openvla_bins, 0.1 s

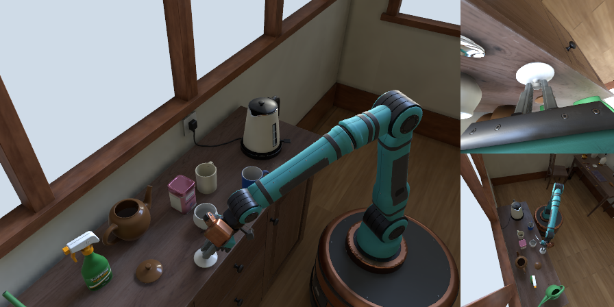R -79 319 1290, -54 72 43, 26 63 -73, 19. Camera 1125, -1 -75 -66

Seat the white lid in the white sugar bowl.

128 125 126 128 128 128 0
